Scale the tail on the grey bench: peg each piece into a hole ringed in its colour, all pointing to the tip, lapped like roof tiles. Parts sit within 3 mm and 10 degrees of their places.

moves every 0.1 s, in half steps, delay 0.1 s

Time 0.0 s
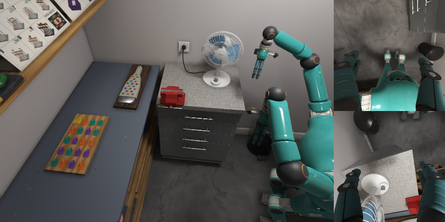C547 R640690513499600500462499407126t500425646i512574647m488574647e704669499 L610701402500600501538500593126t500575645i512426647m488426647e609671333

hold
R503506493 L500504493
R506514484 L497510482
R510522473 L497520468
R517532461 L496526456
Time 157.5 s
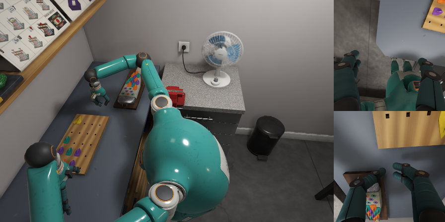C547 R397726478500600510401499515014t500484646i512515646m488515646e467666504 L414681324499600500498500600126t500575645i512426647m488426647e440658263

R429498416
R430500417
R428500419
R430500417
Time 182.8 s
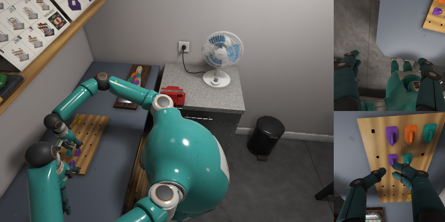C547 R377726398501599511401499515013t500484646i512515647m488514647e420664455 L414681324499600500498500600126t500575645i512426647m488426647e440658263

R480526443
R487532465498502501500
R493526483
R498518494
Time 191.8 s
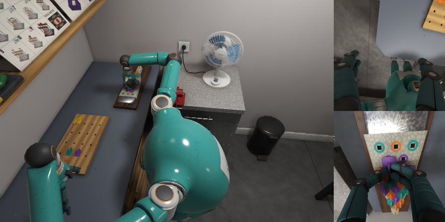C547 R438733527500599511402498517008t500487646i512512647m488511645e512670508 L414681324499600500498500600126t500575645i512426647m488426647e440658263

Rt500499500
R500498500m500505501
R500490500
R498480497
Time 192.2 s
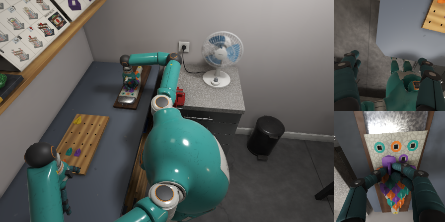C547 R438733527500599511402498517012t500485646i512515647m488514645e512670508 L414681324499600500498500600126t500575645i512426647m488426647e440658263

R490476482t500499500m500499501
R481476462
R469482441e475502506
R461488424
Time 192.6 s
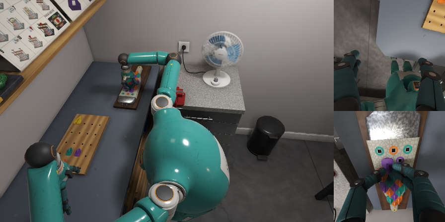C547 R436728522500599511402498517013t500484646i512515647m488515647e510669508 L414681324499600500498500600126t500575645i512426647m488426647e440658263

R455494412
R450498405
R449500404
R450500405m500501500
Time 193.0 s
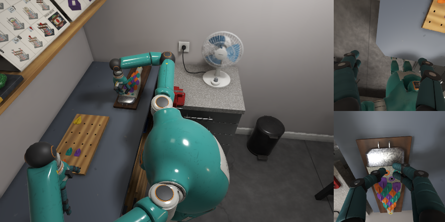C547 R425726501500599511402498517013t500484646i512515647m488514647e496667509 L414681324499600500498500600126t500575645i512426647m488426647e440658263

R452500404
R451500402498498501500
R449500404
R450500405e411488477
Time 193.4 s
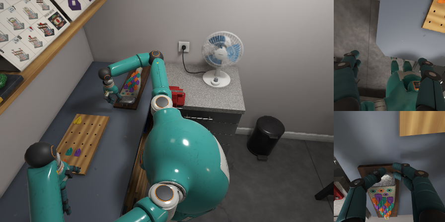C547 R415726482500599511401498517014t500484646i512515647m488515647e482666508 L414681324499600500498500600126t500575645i512426647m488426647e440658263

R450500405e409484468
R450500405
R452500404
R452498404
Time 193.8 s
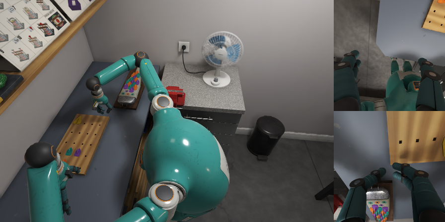C547 R403726458500599511401498517014t500484646i512515647m488515647e456663499 L414681324499600500498500600126t500575645i512426647m488426647e440658263

R450500405498498501500
R450502405
R450500405e424496431
R450500405e429494423
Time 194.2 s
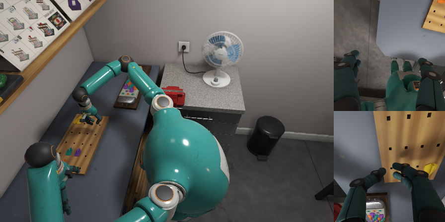C547 R392726437500599511401498516014t500484646i512515647m488515647e438662485 L414681324499600500498500600126t500575645i512426647m488426647e440658263

R449500404e435500421
R452504407e440506418
R457512415500498500500e448510422
R464518428e461508430
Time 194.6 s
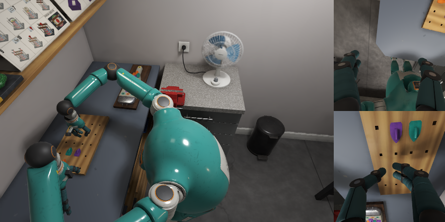C547 R382726418500599511401498516014t500484646i512515647m488515647e427662471 L414681324499600500498500600126t500575645i512426647m488426647e440658263

R472526446
R483532468
R491526484
R497516495
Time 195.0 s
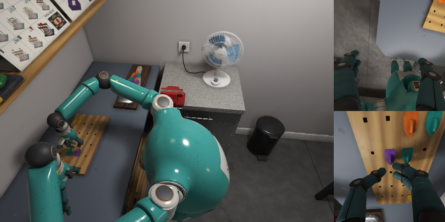C547 R376732405500599511401499515014t500484646i512515647m488515647e420665458 L414681324499600500498500600126t500575645i512426647m488426647e440658263

R500508500
hold
hold
R500500500499500498500
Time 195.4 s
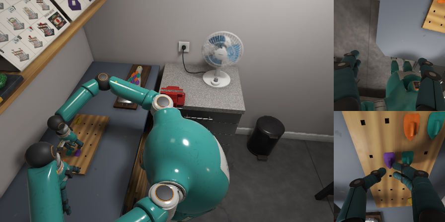C547 R376734405500599511401498515014t500484646i512515647m488515647e420666458 L414681324499600500498500600126t500575645i512426647m488426647e440658263

hold
hold
hold
R498510501
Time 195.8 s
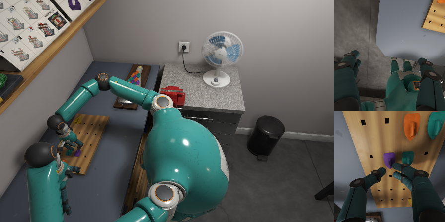C547 R376734405501599510401499515014t500484646i512515647m488515647e420666458 L414681324499600500498500600126t500575645i512426647m488426647e440658263

R498522501
R498528501
R499526498
R500520497
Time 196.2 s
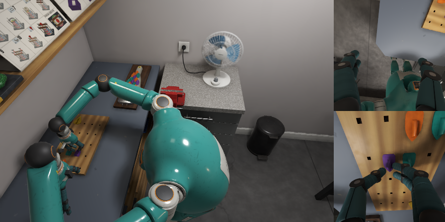C547 R375739405501599510401499515014t500484646i512515647m488515647e419669458 L414681324499600500498500600126t500575645i512426647m488426647e440658263

R500512500
R500506500
hold
hold
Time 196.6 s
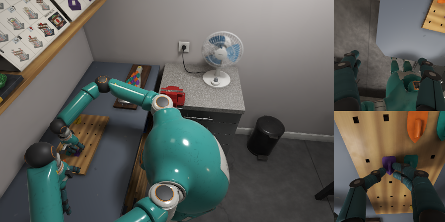C547 R375741405501599510401499515014t500484646i512515647m488515647e419670458 L414681324499600500498500600126t500575645i512426647m488426647e440658263

Rt500504500i500496500m500496500
Rt500505500i500495500m500495500
Rt500505500i500495500m500495500
Rt500505500i500495500m500495500
Rt500505500i500495500m500495500
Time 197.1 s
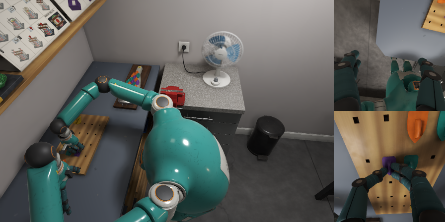C547 R375741405501599510401499515004t500489646i512511647m488511647e419670458 L414681324499600500498500600126t500575645i512426647m488426647e440658263

Rt500501500i500500499m500494500
Rt500503499i500497499m500498499
Rt500506497i500495498m500496498
Rt500507497i500494498
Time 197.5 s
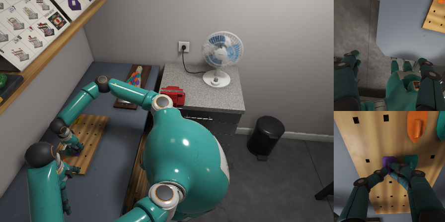C547 R375741405501599510401499515002t500490646i512510647m488508647e419670458 L414681324499600500498500600126t500575645i512426647m488426647e440658263

Rt500507497i500494498m500496498
hold
hold
R500492500
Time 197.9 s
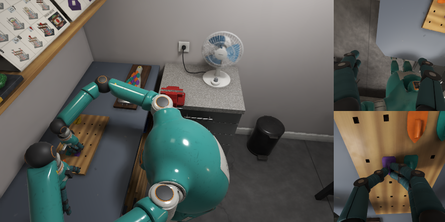C547 R375741405501599510401499515001t500491646i512509647m488508647e419670458 L414681324499600500498500600126t500575645i512426647m488426647e440658263

R500482500
R500466503
R503454508
R513444525
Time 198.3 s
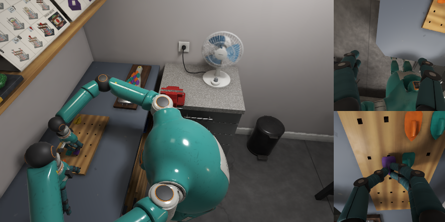C547 R376734405500599510401499515001t500491646i512509647m488509647e420667459 L414681324499600500498500600126t500575645i512426647m488426647e440658263

R521442547e528464544
R528452568e540468560
R536466582e549478573
R541482589
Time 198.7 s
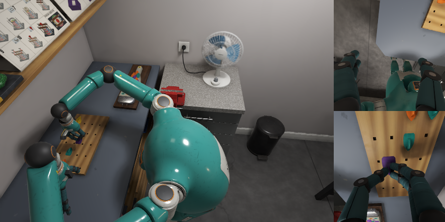C547 R381724417500599510401499515001t500491646i512509647m488509647e425662467 L414680324499600500498500600126t500575645i512426647m488426647e440657263

R541492593
R541494593
R541500593
R541502593
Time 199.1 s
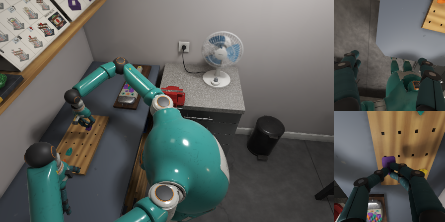C547 R390722438500600510401499515001t500491646i512509647m488509647e439661484 L414681324499600500498500600126t500575645i512426647m488426647e440658263

R540502592
R540500592e576504552
R541500593e578502545
R541500593e579504540
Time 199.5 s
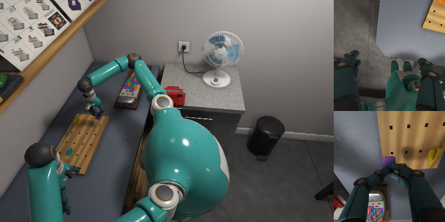C547 R399723458500600510401498515001t500491646i512509647m488509647e455662498 L414681324499600500498500600126t500575645i512426647m488426647e440658263

R541500593
R540498592
R541500593
R541500593
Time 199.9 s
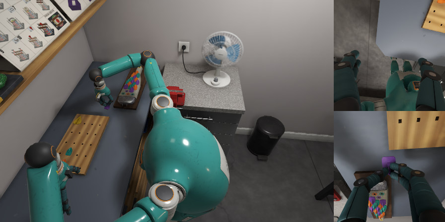C547 R409723482500600510401499515001t500491646i512509647m488509647e477665507 L414681324499600500498500600126t500575645i512426647m488426647e440658263

R541500593
R541500593
R540500592
R540500592
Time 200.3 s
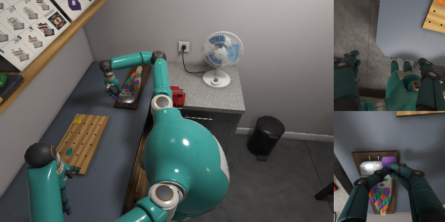C547 R418723503500600510401499515001t500491646i512509647m488509647e492667509 L414681324499600500498500600126t500575645i512426647m488426647e440658263

R540500592e546512502
R538504586
R533508575
R527512559
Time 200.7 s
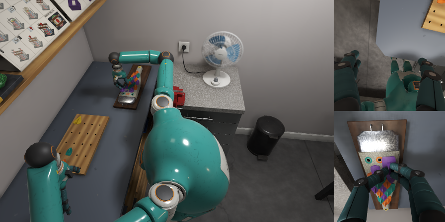C547 R426724520500600510401498515001t500491646i512509647m488509647e500668510 L414681324499600500498500600126t500575645i512426647m488426647e440658263

R519514545
R511514526502500499500
R505512511
hold
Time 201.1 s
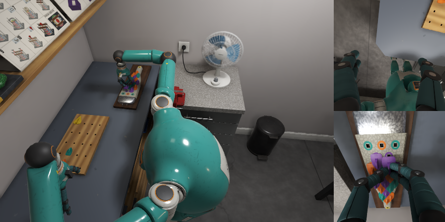C547 R430727528500599510401499515001t500491646i512509647m488509647e503668509 L414681324499600500498500600126t500575645i512426647m488426647e440658263

hold
hold
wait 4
R500508500
R500516500500502500500
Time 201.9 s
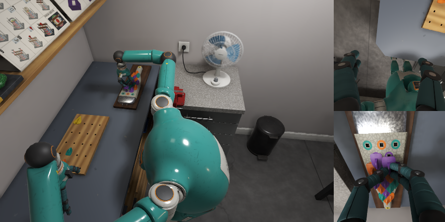C547 R430728528500599510401499515001t500491646i512509647m488509647e503668509 L414681324499600500498500600126t500575645i512426647m488426647e440658263

R499518498
R499518498
R500516500
R500514500
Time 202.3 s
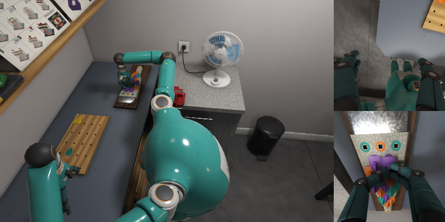C547 R430731528501599510401499516001t500491646i512509647m488509647e503668509 L414681324499600500498500600126t500575645i512426647m488426647e440658263

R500512500
R500510500
hold
hold
hold
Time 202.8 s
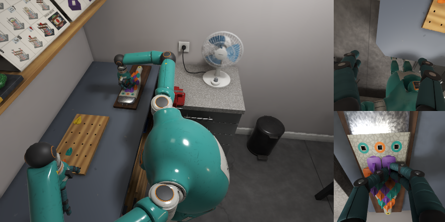C547 R430733528500599511401499516001t500491646i512509647m488508647e502668509 L414681324499600500498500600126t500575645i512426647m488426647e440658263

R500502500t500503499i500497499m500497499
R500500500t500501500i500500501m500500501
Rt500498500i500502500m500502500
Rt500497500i500503500m500503500
Rt500496499i500504499m500504499
Rt500495500i500505500m500506500
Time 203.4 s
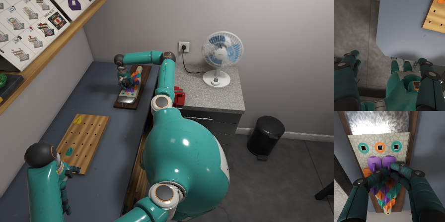C547 R430733528501599510401499516005t500488646i512511647m488510647e502668509 L414681324499600500498500600126t500575645i512426647m488426647e440658263

Rt500496500m500507500
Rt500498500i500502500
R498498501m500506501
R498488501
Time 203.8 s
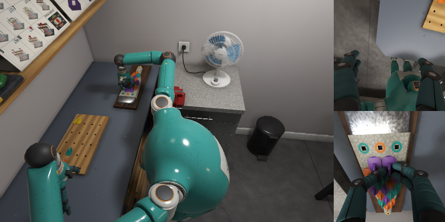C547 R430733528501599510401499516013t500484646i512515647m488513646e503668509 L414681324499600500498500600126t500575645i512426647m488426647e440658263

R497480495
R489476481m500501501
R477476460m500498500
R466484438m500497500e475504503
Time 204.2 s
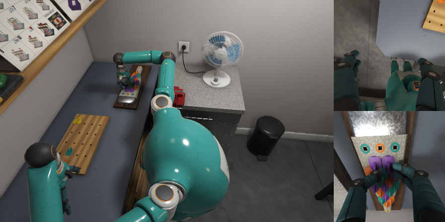C547 R428729526500599510401499516015t500484646i512515647m488518647e502668509 L414681324499600500498500600126t500575645i512426647m488426647e440658263

R456490421
R451494412
R449498406
R448500405498500501500
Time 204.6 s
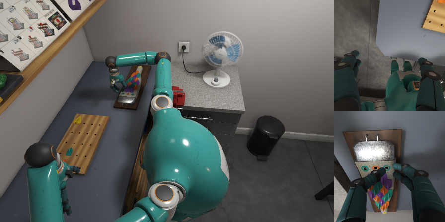C547 R419726510501599511401499516014t500484646i512515647m488515647e493668510 L414681324499600500498500600126t500575645i512426647m488426647e440658263

R448500405
R448500405
R448500405
R448500405e418488474
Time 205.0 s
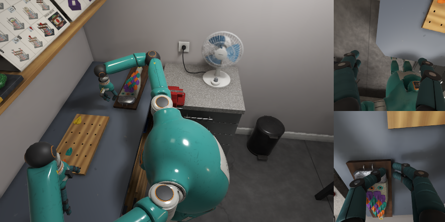C547 R408726488500599510401499516014t500484646i512515647m488515647e478666508 L414681324499600500498500600126t500575645i512426647m488426647e440658263

R448500405e415486467
R446498406e416488461
R448500405
R448500405
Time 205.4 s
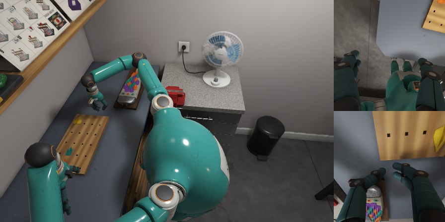C547 R395726464501599510401499516014t500484646i512515647m488515647e454663498 L414681324499600500498500600126t500575645i512426647m488426647e440658263

R448502405
R448500405
R448500405e428492429
R446500406
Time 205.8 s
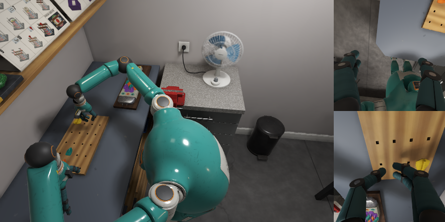C547 R384726446501599510401499516014t500484646i512515647m488515647e441663488 L414681324499600500498500600126t500575645i512426647m488426647e440658263

R446500406
R449502406
R450504408501498502500
R453510416
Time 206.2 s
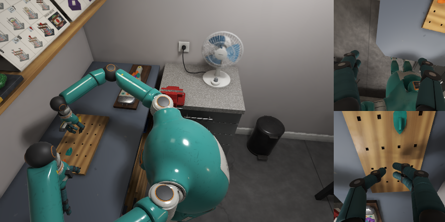C547 R373726424501599510401499516014t500484646i512515647m488515647e426663469 L414681324499600500498500600126t500575645i512426647m488426647e440658263

R462518429
R472528449e479512446
R483532468e485514464
R492524486498500501500e494510487
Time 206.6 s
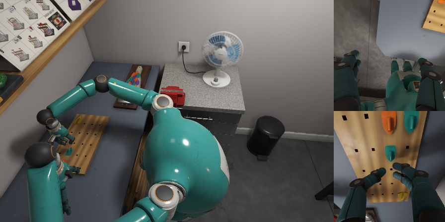C547 R364731408501599511401499515014t500484646i512515647m488515647e418667451 L414681324499600500498500600126t500575645i512426647m488426647e440658263

R498518497e497510500
hold
hold
R500500500
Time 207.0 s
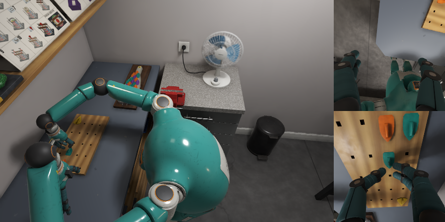C547 R363734407500599510401499515014t500484646i512515647m488515647e417669451 L414681324499600500498500600126t500575645i512426647m488426647e440658263

hold
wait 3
R500508500
R500514500
R502520499
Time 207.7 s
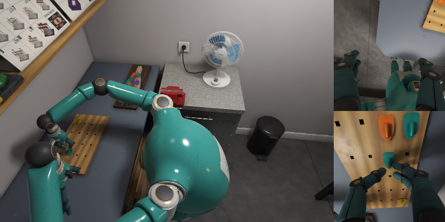C547 R363735407500599510401499515014t500484646i512515647m488515647e417669451 L414681324499600500498500600126t500575645i512426647m488426647e440658263

R502524499
R500524500
R500518500
R499512498
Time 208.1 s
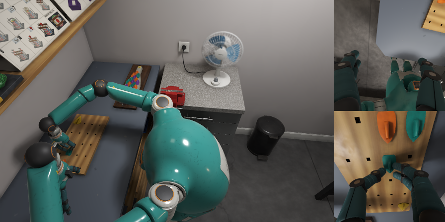C547 R363740407500599510401499515014t500484646i512515647m488515647e417671451 L414681324499600500498500600126t500575645i512426647m488426647e440658263

R499508498
R500504500
hold
Rt500505500i500495500m500495500
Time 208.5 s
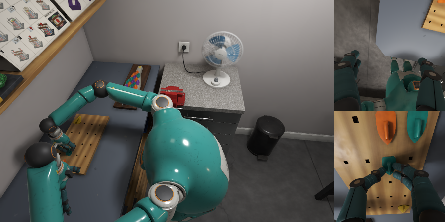C547 R363741406500599510401499515014t500484646i512515647m488515647e416672451 L414681324499600500498500600126t500575645i512426647m488426647e440658263

hold
Rt500505500i500494500m500494500
Rt500501500i500494500m500494500
Ri500499500m500494500
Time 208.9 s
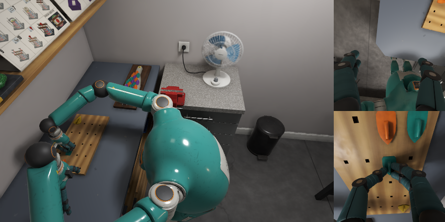C547 R363741406500599510401499515006t500487646i512511647m488510647e416672451 L414681324499600500498500600126t500575645i512426647m488426647e440658263

Rt500504499i500497499m500498499
Rt500507498i500496498m500497498
Rt500507498
Ri500495498m500495498
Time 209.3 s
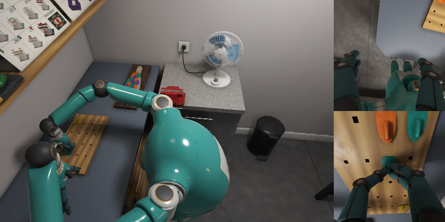C547 R363741406500599510401499515001t500490646i512509647m488508647e416672451 L414681324499600500498500600126t500575645i512426647m488426647e440658263

Ri500494498
hold
hold
R500492500
R500482500
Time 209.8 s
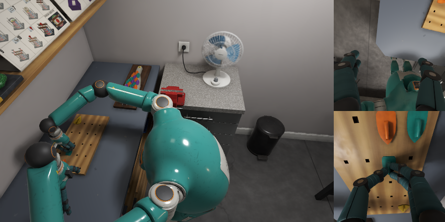C547 R363740406500599510401499515001t500490646i512509647m488507647e416672451 L414681324499600500498500600126t500575645i512426647m488426647e440658263

R501466502
R505452507
R516442523i500496499m500496499
R527440542t500504498i500497499m500497499e525462546
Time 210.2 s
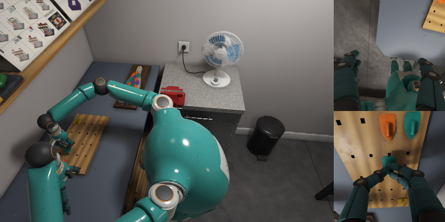C547 R364732408500599510401499515001t500490646i512509647m488507647e417669452 L414681324499600500498500600126t500575645i512426647m488426647e440658263

R541452562e537462567
R554468577e545472578
R558480582
R560494585
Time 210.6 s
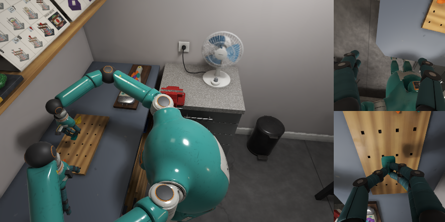C547 R376723424500599510401498515001t500489646i512509647m488508647e428661471 L414681324499600500498500600126t500575645i512426647m488426647e440657263

R558498586t500505498i500496498
R559500583
R559500583
R560500585
